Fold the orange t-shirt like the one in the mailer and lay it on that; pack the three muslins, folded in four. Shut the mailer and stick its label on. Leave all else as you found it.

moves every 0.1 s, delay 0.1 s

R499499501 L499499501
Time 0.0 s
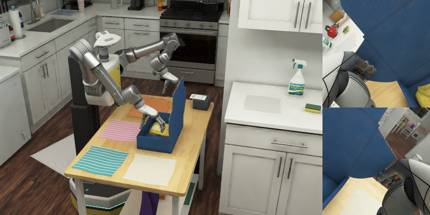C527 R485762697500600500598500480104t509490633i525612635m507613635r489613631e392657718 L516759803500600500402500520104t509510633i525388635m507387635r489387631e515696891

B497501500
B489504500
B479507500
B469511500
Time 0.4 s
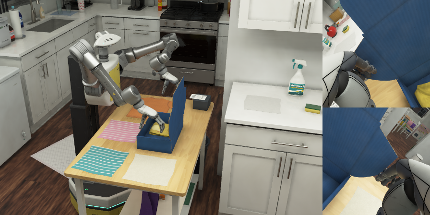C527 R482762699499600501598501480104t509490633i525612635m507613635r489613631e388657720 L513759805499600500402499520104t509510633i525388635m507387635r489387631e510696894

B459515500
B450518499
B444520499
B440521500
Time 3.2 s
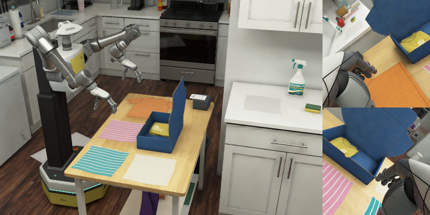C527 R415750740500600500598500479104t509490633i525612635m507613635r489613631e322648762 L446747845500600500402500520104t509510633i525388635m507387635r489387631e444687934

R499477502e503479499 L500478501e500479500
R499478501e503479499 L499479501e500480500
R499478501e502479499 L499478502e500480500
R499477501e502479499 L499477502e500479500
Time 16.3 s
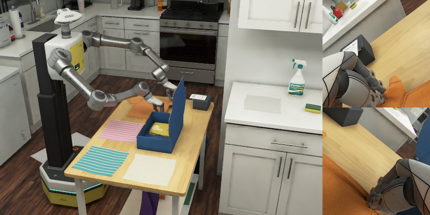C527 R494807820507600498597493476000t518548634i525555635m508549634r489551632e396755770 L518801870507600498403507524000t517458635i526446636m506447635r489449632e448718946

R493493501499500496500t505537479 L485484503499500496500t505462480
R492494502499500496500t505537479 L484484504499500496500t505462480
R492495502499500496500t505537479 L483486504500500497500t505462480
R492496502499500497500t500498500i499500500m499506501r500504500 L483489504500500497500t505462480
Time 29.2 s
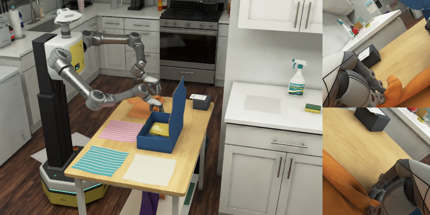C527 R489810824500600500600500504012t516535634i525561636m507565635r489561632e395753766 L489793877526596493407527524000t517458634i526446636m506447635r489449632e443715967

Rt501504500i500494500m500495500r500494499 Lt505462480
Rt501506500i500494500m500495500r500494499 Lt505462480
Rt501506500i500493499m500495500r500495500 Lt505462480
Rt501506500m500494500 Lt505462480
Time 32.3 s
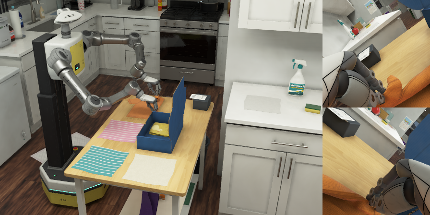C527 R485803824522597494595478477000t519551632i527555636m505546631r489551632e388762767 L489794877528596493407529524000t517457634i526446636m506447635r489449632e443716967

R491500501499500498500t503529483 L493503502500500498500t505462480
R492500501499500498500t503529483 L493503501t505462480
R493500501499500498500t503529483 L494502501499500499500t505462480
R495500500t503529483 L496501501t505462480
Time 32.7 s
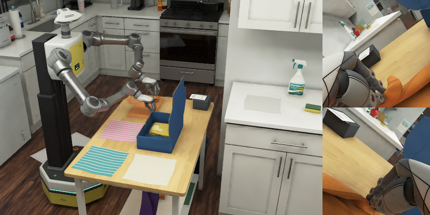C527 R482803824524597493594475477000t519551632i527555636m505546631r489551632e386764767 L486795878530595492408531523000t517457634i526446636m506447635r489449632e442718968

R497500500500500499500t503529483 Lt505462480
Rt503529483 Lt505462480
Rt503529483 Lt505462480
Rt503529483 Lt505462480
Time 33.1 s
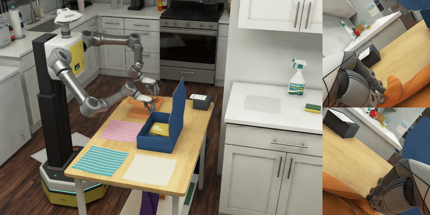C527 R481803824525597493594474477000t519551632i527555636m505546631r489551632e385764766 L486796878530595492408531523000t517457634i526446636m506447635r489449632e442718968

Rt503529483 Lt505462480
R499498500t503529483 L498499500t505462480
R498497500t503529483 L497501500t505462480
R497497500500500499500t503529483 L495503501500500499500t505462480
R496497500500500498500t503529483 L493504501t505462480
R495497500t503529483 L491505499t505462480e504495492
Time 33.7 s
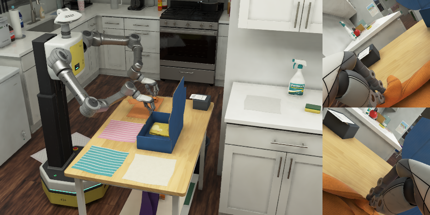C527 R480802824526596493593473477000t519551632i527555636m505546631r489551632e385764766 L484797878530595492408531523000t517457634i526446636m506447635r489449632e442720968

R495497500499500498500t503529483 L491506500t505462480e512472478
R495498500499500498500t503529483 L491507499t505462480e518452459
R495499500499500498500t503529483e499501500 L492507500500500499500t505462480e518440442
R494499500500500498500t503529483e498500499 L492507501t505462480e514441428
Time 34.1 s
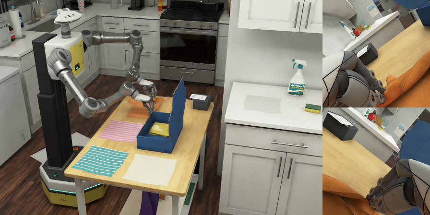C527 R479802824529595492593470477000t519551632i527555636m505546631r489551632e384765765 L481801878531595491408533523000t517457634i526446636m506447635r489449632e448703953

R494500500500500497500t503529483e497502499 L494506503t505462480e506448421
R494502501499500497500t503529483 L495506504t505462480e499460420
R494505502499500497500t503529483 L496506504502499499500t505462480e493473423
R494506502499500497500t503529483 L497506503t505462480e491485435
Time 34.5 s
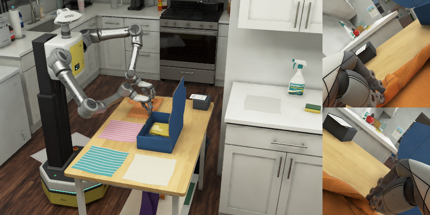C527 R477803825533594491591466477000t519551632i527555636m505546631r489551632e382767765 L479804879532594491409534524000t517457634i526446636m506447635r489449632e448686923

R494507501500500497500t503529483 L497506502501499499500t505462480e491495450
R495507502500500498500t503529483 L496505501t505463480e492501462
R496506502499500498500t503529483 L496505501t505463480e494503474
R498503501t503529483 L498503501t505462480e496503484
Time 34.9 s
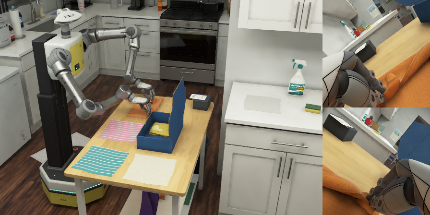C527 R475806825536593491590463478000t519551632i527555636m505546631r489551632e379769765 L478806880533594491409534523000t517457634i526446636m506447635r489449632e445684907

Rt503529483 Lt505463480e499503495
Rt503529483 Lt505463480
Rt503529483 L499499501500500499500t505463480
Rt503529483 Lt505463480
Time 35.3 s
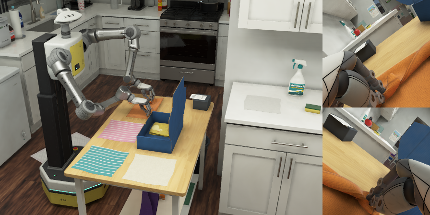C527 R475806825536593490590462478000t519551632i527555636m505546631r489551632e379769765 L478807880533594491409534523000t517457634i526446636m506447635r489449632e445685905

Rt503529483 Lt505463480
Rt502524486i493479490m500501500r500502500 Lt504467483i494519490m500508495r500497500
Rt499504496i497496497m501509501r500512501 Lt501487494i497503498m500495499r500492500
Rt496480502i500515501m501523505r500522500 Lt498510499i500485500m500480501r500481501
Rt496475502i499520499m501526504r500523500 Lt497520500i500480499m499477501r500480500
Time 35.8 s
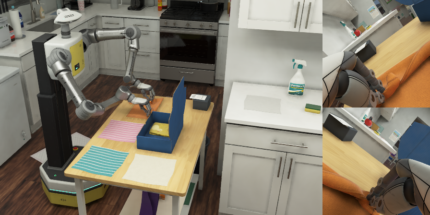C527 R475806825536593490590462478000t518549631i526559636m506554632r489564632e379769765 L478807880533594491409535523000t518456633i525441636m507439635r489439632e445685905

Rt496475503i499518500m500519503r500514499 Lt496524501i499479499m500482500
Ri499510499m500511501r500506500 Lt498513501i499489500m500493500r500491499
Rr500502500 Lt499503500i500497500r500495500
hold
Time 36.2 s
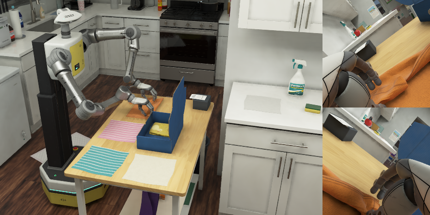C527 R475806825536593490590462478035t514525634i525577636m506575635r489578632e379769765 L478807880534594491409535523040t514478634i524421635m506422635r489424631e445685905

hold
hold
R498499501 L498499501
R495499502500500501500 L495499501500500501500e502500507
R492498502 L492498502500500502500e503500511
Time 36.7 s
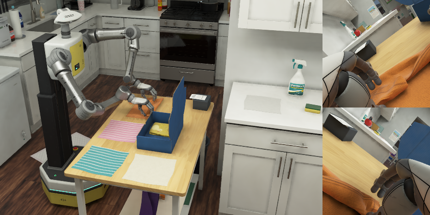C527 R474807825536593490590463478038t514524634i525578635m506577636r489578632e379769765 L477807880533594492409534523038t514477634i525422635m506422636r489422631e445685906

R490497503501500502500 L490497503501500502500e503499512
R489496504501500503500 L489496503501500502500e502497510
R489495503501500503500 L489495504501500503500e502496513
R489493503501500503500 L490493503500500503500e502494514
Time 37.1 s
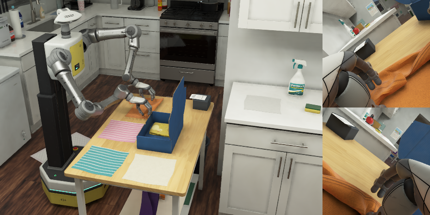C527 R470805826533594492591466477038t514524634i525578635m506577636r489578632e378769764 L473806881530595493408531524038t514477634i525422635m506422636r489422631e446683911

R490492503500500503500 L490492503500500504500e501492513
R490491504500500503500 L491491502501500504500e500491511
R490489504501500504500 L491490502501500503500e500490512
R490489503501500504500 L491489503501500503500e500491514
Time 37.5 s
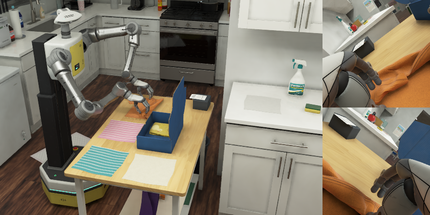C527 R466802827528596493593471477038t514524634i525578635m506577636r489578632e378768764 L469802882525597494406526524038t514477634i525422635m506422636r489422631e446679916

R490489503500500504500 L491489503500500504500e500490515
R490489503500500503500 L491490503500500504500e499491512
R490490503501500503500 L491491503501500503500e500493514
R490492503501500504500 L489492503501500503500e500494513
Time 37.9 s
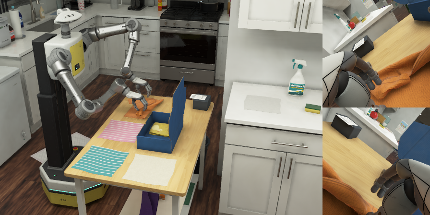C527 R461798828523597494594476477038t514524634i525578635m506577636r489578632e379767763 L465798883520598495405521524038t514477634i525422635m506422636r489422631e446675922

R490491504501500504500 L489492503501500503500e500494513
R489492504501500504500 L489493503501500504500e499495512
R488492504501500504500 L489493503501500504500e499495512
R489493503500500504500 L489493503500500503500e499496511
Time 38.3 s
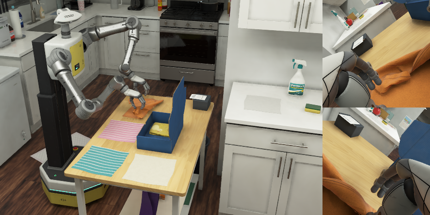C527 R457795830518598496595482476038t514524634i525578635m506577636r489578632e379767763 L461795884515599496404516524038t514477634i525422635m506422636r489422631e446673927

R489493503501500504500 L488493503500500503500e500497513
R488493504501500504500 L488493504501500503500e500498514
R488493504501500504500 L488494504501500503500e499498511
R489494504500500504500 L488495503501500503500e499498510
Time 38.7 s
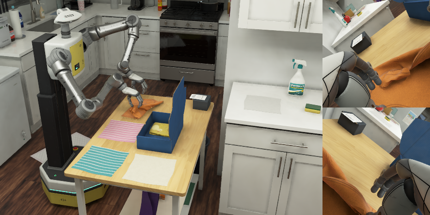C527 R452792831512599497596487476038t514524634i525578635m506577636r489578632e380766763 L456793885511599497404512524038t514477634i525422635m506422636r489422631e445672932

R489494503500500504500 L488494503501500503500e499499511
R490495503501500504500 L489495502500500503500e500499510
R492497503 L492497502500500502500
R495498502 L495498502
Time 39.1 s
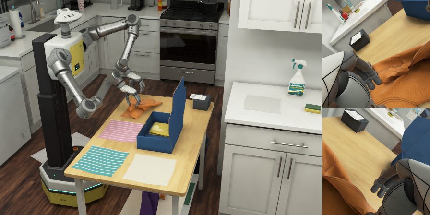C527 R448791832508600498597492476038t514524634i525578635m506577636r489578632e380766764 L452791886508600498403508524038t514477634i525422635m506422636r489422631e445671936

R497498501500500501500
hold
L499499500
hold
hold
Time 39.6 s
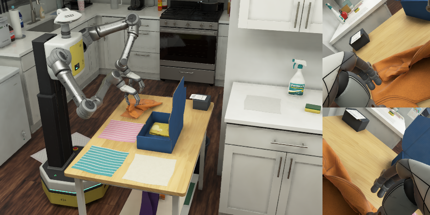C527 R448791833507600498597493476038t514524634i525578635m506577636r489578632e381766764 L451791887507600498403508524038t514477634i525422635m506422636r489422631e445671936

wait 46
R502498499
R506497499
R509496498
R511496497500500501500
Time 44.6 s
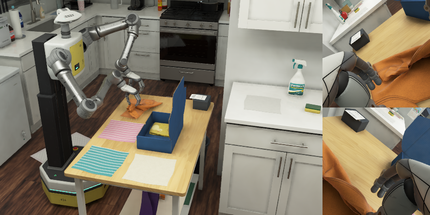C527 R450790832507600498597493476038t514524634i525578635m506577636r489578632e382765764 L451791887507600498403508524038t514477634i525422635m506422636r489422631e445671936

R513496497
R515495497500500501500
R515496497
R514497497501500500500
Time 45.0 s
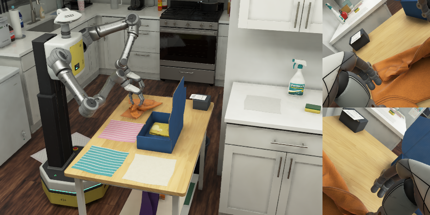C527 R457788830505600498597495476038t514524634i525578635m506577636r489578632e385763764 L451791887507600498403508524038t514477634i525422635m506422636r489422631e445671936

R514498496501500500500
R515498496500500501500
R515499496e509492501
R514500497e507493500
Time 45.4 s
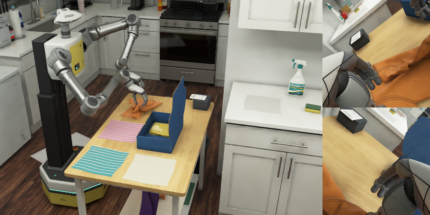C527 R463788829503600498597497476038t514524634i525578635m506577636r489578632e388761765 L451791886507600498403508524038t514477634i525422635m506422636r489422631e445671936

R514500497501500500500
R514502496
R514503496500500501500
R514504496
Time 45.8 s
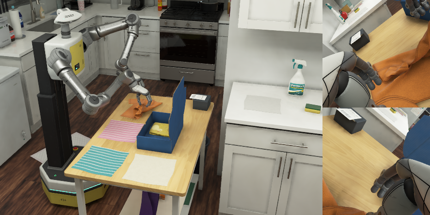C527 R470790827502600499597498476038t514524634i525578635m506577636r489578632e390759766 L451791886507600498403508524038t514477634i525422635m506422636r489422631e445671936

R514505496
R513506496501500500500
R513506496
R513507497500500500500
